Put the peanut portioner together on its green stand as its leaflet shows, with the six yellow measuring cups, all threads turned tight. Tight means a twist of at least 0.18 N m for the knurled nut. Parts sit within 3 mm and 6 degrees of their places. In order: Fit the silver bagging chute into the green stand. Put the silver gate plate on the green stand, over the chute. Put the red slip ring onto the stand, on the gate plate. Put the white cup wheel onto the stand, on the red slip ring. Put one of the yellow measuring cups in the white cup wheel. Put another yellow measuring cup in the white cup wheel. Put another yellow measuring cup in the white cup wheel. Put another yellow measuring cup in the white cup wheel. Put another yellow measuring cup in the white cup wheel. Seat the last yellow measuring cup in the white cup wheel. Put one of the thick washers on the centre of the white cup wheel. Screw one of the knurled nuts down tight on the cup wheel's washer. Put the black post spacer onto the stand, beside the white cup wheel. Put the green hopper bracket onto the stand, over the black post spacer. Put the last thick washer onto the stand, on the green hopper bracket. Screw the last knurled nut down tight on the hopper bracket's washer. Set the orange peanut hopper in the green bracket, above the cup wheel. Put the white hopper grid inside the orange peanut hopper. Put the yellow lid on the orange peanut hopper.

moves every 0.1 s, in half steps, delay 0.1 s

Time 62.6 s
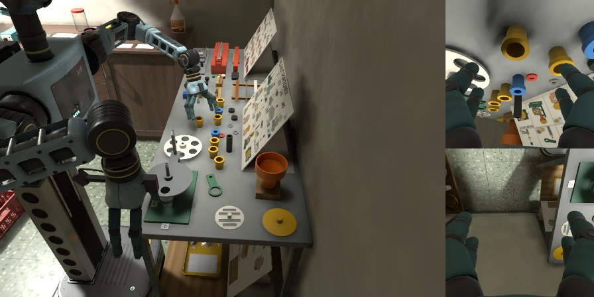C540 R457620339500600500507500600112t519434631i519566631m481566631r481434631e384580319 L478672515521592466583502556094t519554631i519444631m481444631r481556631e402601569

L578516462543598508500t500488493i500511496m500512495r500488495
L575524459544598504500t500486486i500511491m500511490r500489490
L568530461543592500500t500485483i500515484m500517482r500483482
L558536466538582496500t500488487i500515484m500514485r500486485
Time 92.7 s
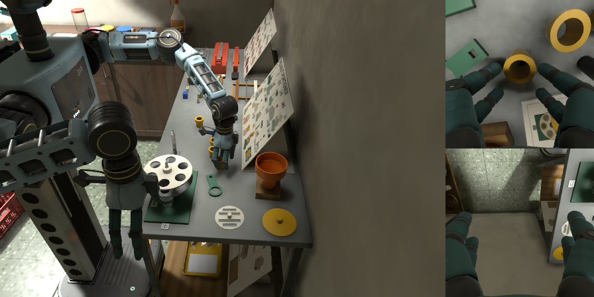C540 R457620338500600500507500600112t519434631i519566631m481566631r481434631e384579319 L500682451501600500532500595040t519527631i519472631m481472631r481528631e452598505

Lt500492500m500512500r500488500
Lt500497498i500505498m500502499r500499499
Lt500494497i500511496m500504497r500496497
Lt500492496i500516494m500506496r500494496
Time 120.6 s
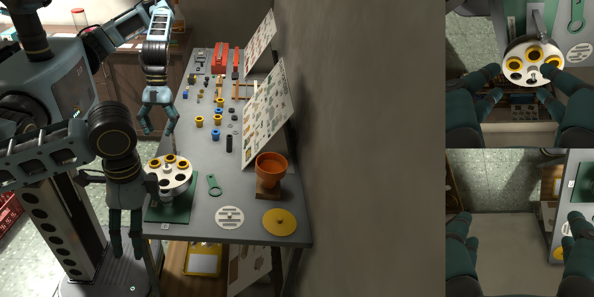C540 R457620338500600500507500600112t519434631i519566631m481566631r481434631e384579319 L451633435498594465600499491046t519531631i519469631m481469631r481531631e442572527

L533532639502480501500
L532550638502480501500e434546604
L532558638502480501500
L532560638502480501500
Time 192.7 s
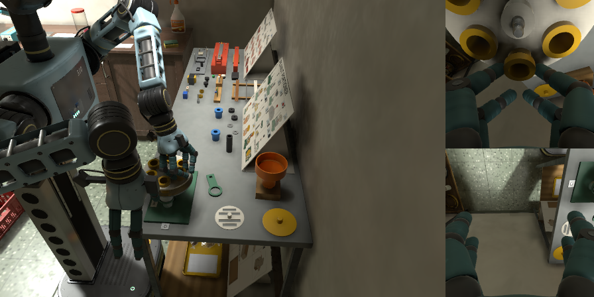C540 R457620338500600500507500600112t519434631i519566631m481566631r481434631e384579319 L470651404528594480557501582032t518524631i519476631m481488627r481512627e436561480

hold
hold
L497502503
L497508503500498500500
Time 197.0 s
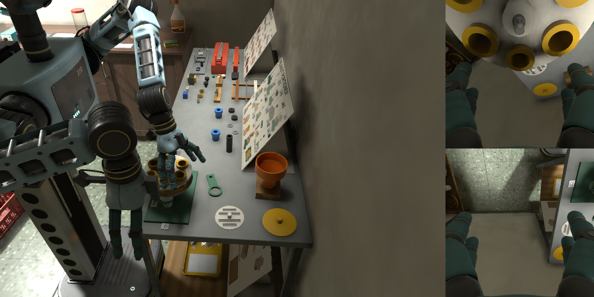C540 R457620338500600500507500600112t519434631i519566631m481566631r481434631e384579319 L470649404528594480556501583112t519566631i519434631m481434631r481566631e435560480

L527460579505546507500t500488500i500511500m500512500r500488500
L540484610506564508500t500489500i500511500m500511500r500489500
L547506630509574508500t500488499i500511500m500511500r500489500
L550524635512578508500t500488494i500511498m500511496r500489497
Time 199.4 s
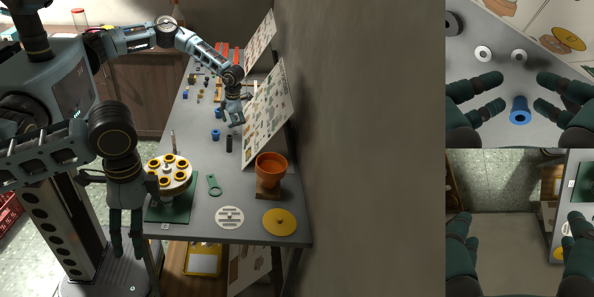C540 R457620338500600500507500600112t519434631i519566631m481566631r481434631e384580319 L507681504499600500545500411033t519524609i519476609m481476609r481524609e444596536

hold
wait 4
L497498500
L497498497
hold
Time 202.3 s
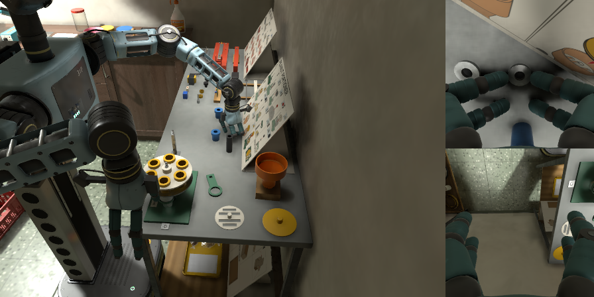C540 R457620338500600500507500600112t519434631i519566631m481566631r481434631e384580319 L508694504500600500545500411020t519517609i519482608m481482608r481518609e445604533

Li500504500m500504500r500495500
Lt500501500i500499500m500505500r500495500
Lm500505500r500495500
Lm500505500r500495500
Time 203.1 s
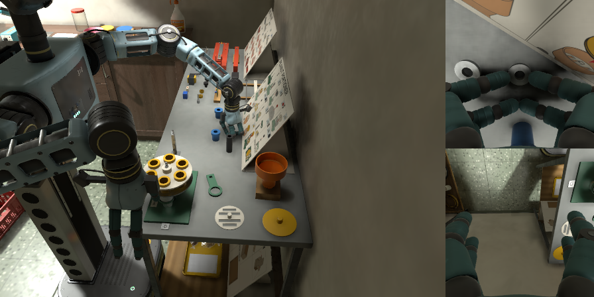C540 R457620338500600500507500600112t519434631i519566631m481566631r481434631e384580319 L507694504500600500545500411018t519516609i519482609m481493609r481506609e445603533

Lt500497498i500504498m500503497r500497497
Li500505498
hold
hold
Lt500498500m500503498r500496498
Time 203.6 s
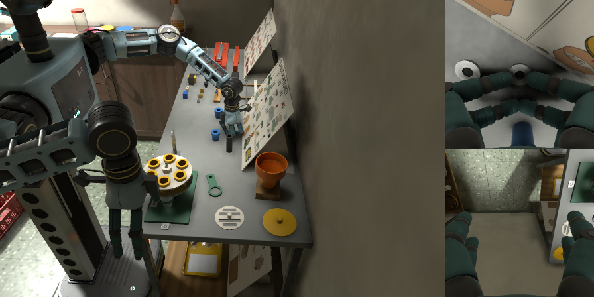C540 R457620338500600500507500600112t519434631i519566631m481566631r481434631e384580319 L507694504500600500545500411013t519514608i519485608m481493608r481505608e445603533

Li500503498m500504497r500496497
Lt500497499i500504498m500505497r500495497
hold
L499498502t500496498i500506497m500506496r500494496
L499492502
L499484502t500495497i500507496m500507495r500493495
L497474500i500508496m500508495r500492495
L492454491500494500500t500495497i500509495m500508494r500492494
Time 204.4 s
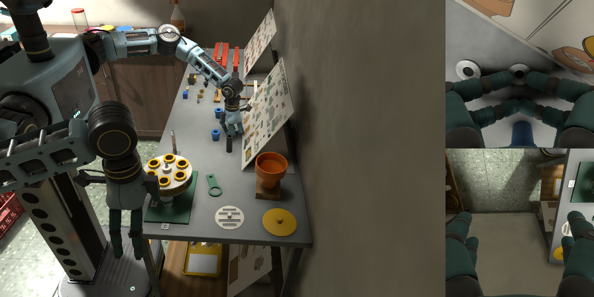C540 R457620338500600500507500600112t519434631i519566631m481566631r481434631e384580319 L507693504500600500545500411013t519514608i519485608m481494608r481505608e445603533

L486436477500484500500
L474428454500468500500t500494496i500510493m500509493r500491493
L464428432499452502500
L455432414499442502500t500493496i500512492m500510492r500490492
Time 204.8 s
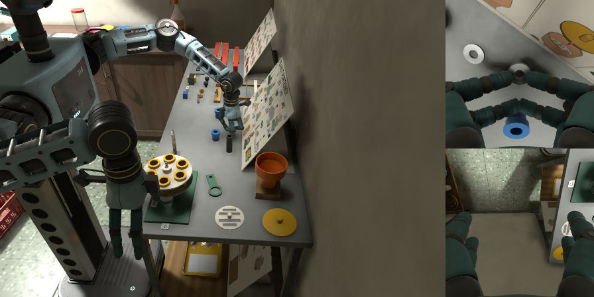C540 R457620338500600500507500600112t519434631i519566631m481566631r481434631e384580319 L506685501501600500551500414013t519514608i519485608m481494608r481505608e444598535

L450436407499436502500
L449438403500434500500e508452472
L449438403500434500500
L449438403500432503500
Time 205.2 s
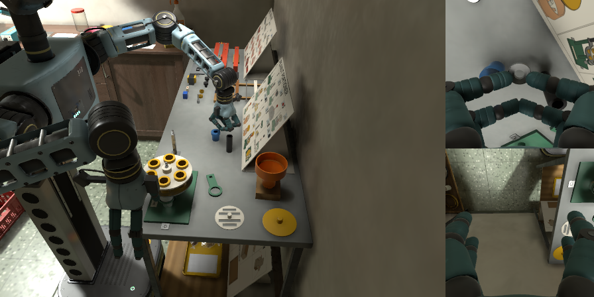C540 R457620338500600500507500600112t519434631i519566631m481566631r481434631e384580319 L499675487501600499576499435013t519514608i519485609m481494608r481504608e444591534

L447438405499432502500
L449438403499432502500
L449440403499434502500
L449440403499434502500
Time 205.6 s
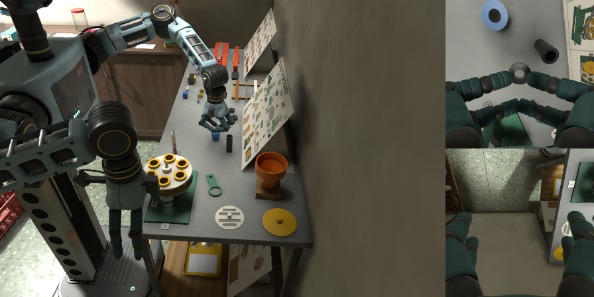C540 R457620338500600500507500600112t519434631i519566631m481566631r481434631e384580319 L491665472501600500594499467012t519514608i519485609m481494608r481504608e445583528

L447440405499434502500
L447438405499432502500e502456436
L447440405499432502500
L447444402500432500500i500512491m500511492r500489492
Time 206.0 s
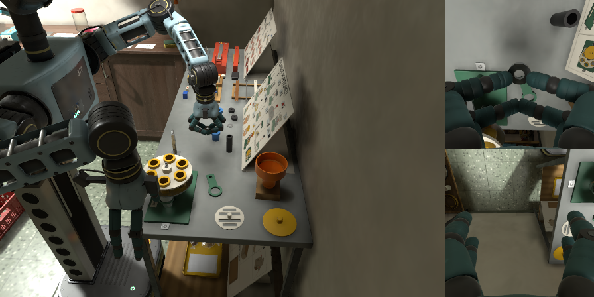C540 R457620338500600500507500600112t519434631i519566631m481566631r481434631e384580319 L484656456501600500600499502012t519514608i519485609m481494608r481504608e446577520

L447452399500430500500
L444464396500428500500
L444474394499426502500
L442484392499424502500
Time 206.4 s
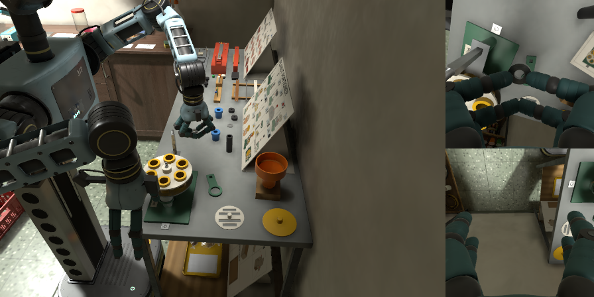C540 R457620338500600500507500600112t519434631i519566631m481566631r481434631e384580319 L476648440501600501592499539012t519514608i519485609m481494608r481504608e446571508

L441490391499424502500
L441494391497424500500
L444498396498428499500
L454512418498440499500
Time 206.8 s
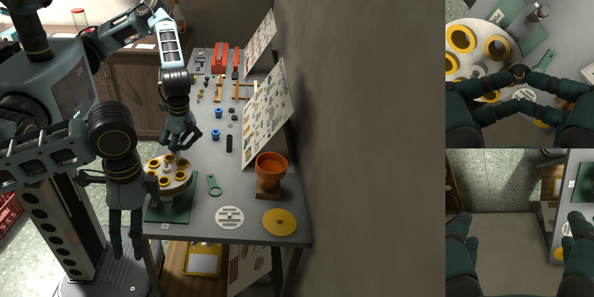C540 R457620338500600500507500600112t519434631i519566631m481566631r481434631e384580319 L467646423500600501568499573012t519514608i519485609m481494608r481504608e444568492

L466522442498458499500
L479522469497476500500
L490514487497488500500
hold
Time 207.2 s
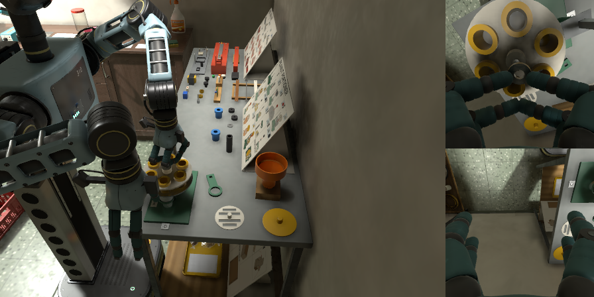C540 R457620338500600500507500600112t519434631i519566631m481566631r481434631e384579319 L461648411500600501546499589012t519514608i519485609m481494608r481504608e441569482

hold
hold
hold
L497502503
L499506504499500502500
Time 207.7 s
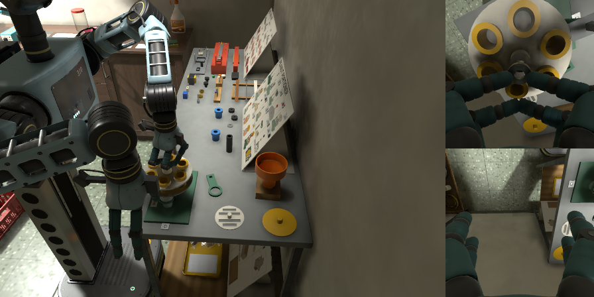C540 R457620338500600500507500600112t519434631i519566631m481566631r481434631e384580319 L461649410500600500544500590012t519514608i519485609m481494608r481504608e441569481

L498510506499500504500
L498512506
L497512503
L497514503i500513490r500489491
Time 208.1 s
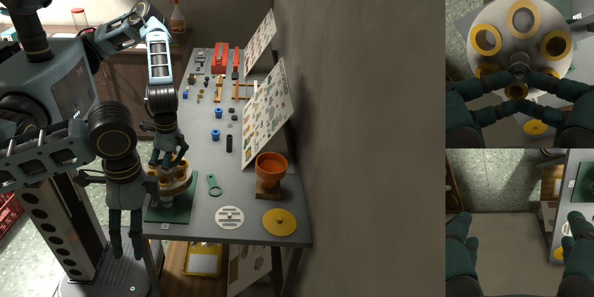C540 R457620338500600500507500600112t519434631i519566631m481566631r481434631e384579319 L461650411499600500544501590012t519514608i519485609m481494608r481504608e442570481

L497512500
L497512503
L497512503
L497512503
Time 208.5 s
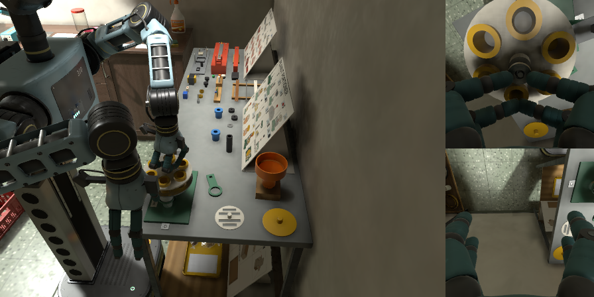C540 R457620338500600500507500600112t519434631i519566631m481566631r481434631e384580319 L461652411498600500544501590012t519514608i519486609m481494608r481504608e442571481

L497512503
L497512503
L499512502
hold
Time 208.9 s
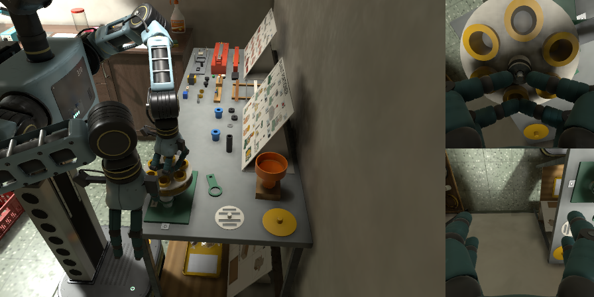C540 R457620338500600500507500600112t519434631i519566631m481566631r481434631e384580319 L461655411498600500544501590012t519514608i519486609m481494608r481504608e443572481

hold
hold
L497500503
hold
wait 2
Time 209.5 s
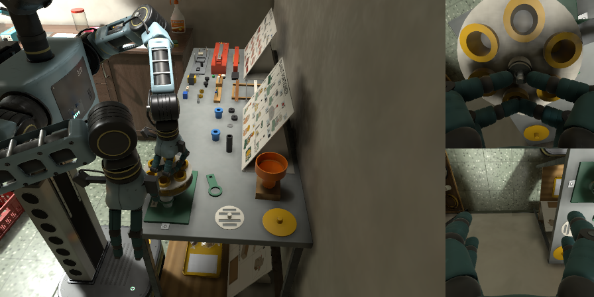C540 R457620338500600500507500600112t519434631i519566631m481566631r481434631e384580319 L461656411498600500544501590012t519514608i519486609m481494608r481504608e443573480

hold
hold
L497500503
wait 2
Lt500495497i500509493m500508494r500492494
Lt500498499i500503498m500502498r500498498
Lt500501500i500499500m500499500r500501500
Lt500504500i500496500m500497500r500503500
Lt500506500i500494500m500494500r500506500
Lt500510501i500489502m500484500r500516500
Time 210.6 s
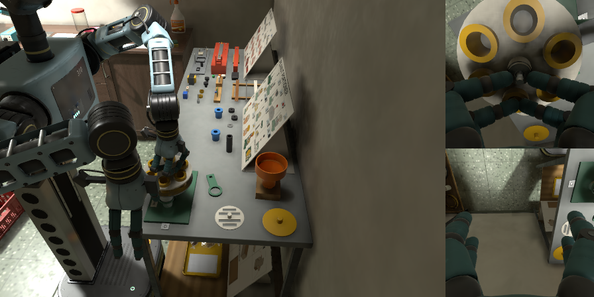C540 R457620338500600500507500600112t519434631i519566631m481566631r481434631e384580319 L461656411498600500544501590015t519515608i519485608m481492609r481506609e443573480

L497498503t500507501i500493501r500516501
Lr500512500
Lm500495500r500506500
hold
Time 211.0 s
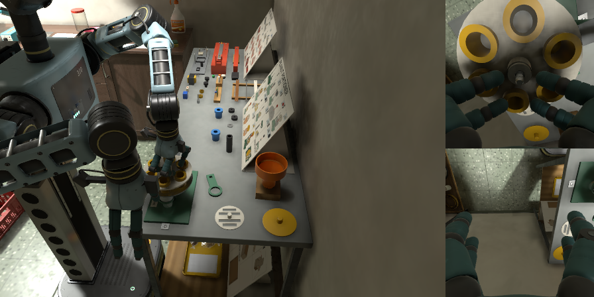C540 R457620338500600500507500600112t519434631i519566631m481566631r481434631e384580319 L461656411498600500544501590032t519524609i519476610m481478609r481522610e443573480

L497496503
L497486503
L497476503
L497472503
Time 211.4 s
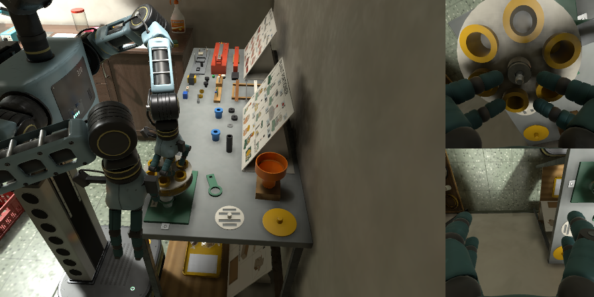C540 R457620338500600500507500600112t519434631i519566631m481566631r481434631e384580319 L460655411498600500544501590033t519524609i519476610m481476609r481524609e443572481

L497472503
hold
L499488502
hold
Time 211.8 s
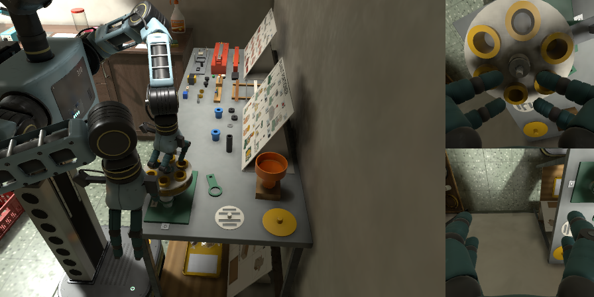C540 R457620338500600500507500600112t519434631i519566631m481566631r481434631e384580319 L460651411498600500544501590033t519524609i519476610m481476609r481524609e442571481

hold
hold
Lt500500501m500499501r500501501
Lt500506508i500494508m500494508r500506508
Lt500518518i500481518m500480519r500520518
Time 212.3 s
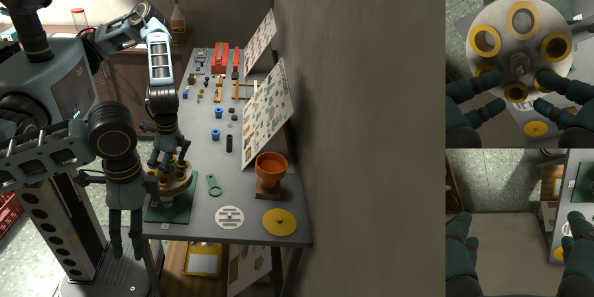C540 R457620338500600500507500600112t519434631i519566631m481566631r481434631e384580319 L461651411498600500544501590033t519525609i519476610m481476609r481524610e442571481

Lt500531519i500467520m500467520r500533520
Lt500533512i500466513m500466513r500534513
Li500479506m500479506r500521506
Li500488501m500488501r500512501
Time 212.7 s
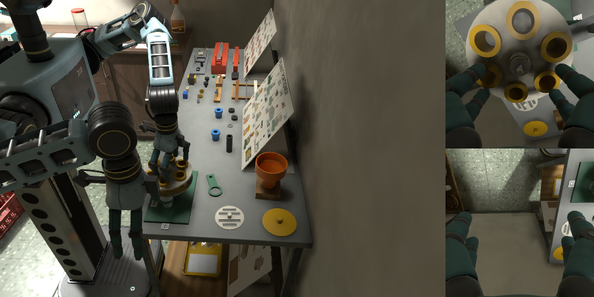C540 R457620338500600500507500600112t519434631i519566631m481566631r481434631e384580319 L461651411498600500544501590093t519555631i519446630m481446630r481554631e442571481

Lt500503500r500505500
hold
L499494504
L499472504
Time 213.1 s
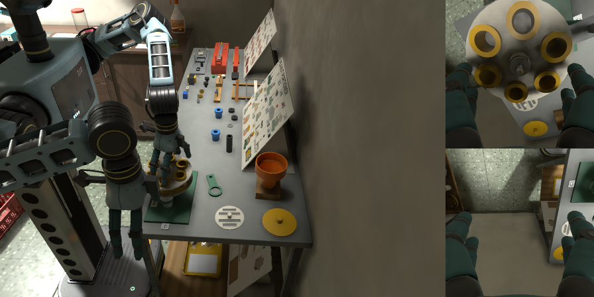C540 R457620338500600500507500600112t519434631i519566631m481566631r481434631e384580319 L461651411498600500544501590112t519566631i519434631m481434631r481566631e442571481

L504450514t500493500i500507500m500507500r500493500
L513442546500498500500t500487500i500512500m500512500r500488500
L527452582500494500500t500488500i500511500m500511500
L540480613500492500500t500488499i500510499m500510499r500490499
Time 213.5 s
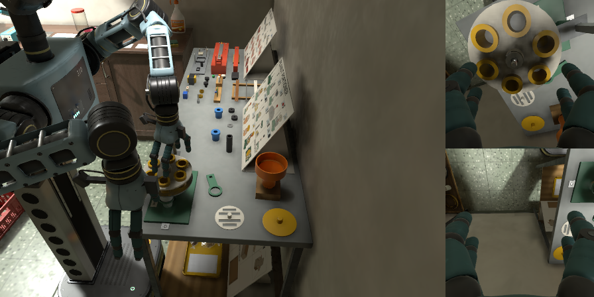C540 R457620338500600500507500600112t519434631i519566631m481566631r481434631e384580319 L462644414498600500544501590098t519556631i519442632m481442632r481557632e442568484

L548506631500492500500t500488500i500510500m500510500r500490500
L550524641500492500500t500488500i500511500m500511500r500489500e505494602
L552534642501492498500t500487500i500511500m500511500r500489500
L551536644503490500500t500488500i500511500m500511500r500489500
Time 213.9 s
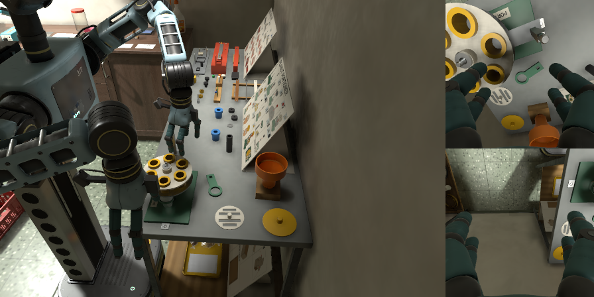C540 R457620338500600500507500600112t519434631i519566631m481566631r481434631e384580319 L470645434499600499540502592071t519541631i519454631m481454631r481546631e443565500

L549538642503490500500t500488500i500511500m500511500r500489500
L549540642502490501500t500495500i500511500m500511500r500489500
L552540642500492500500t500495500i500511500m500512500r500489500e494534595
L552540642501492498500t500496499i500505499m500505499r500495499e494554603
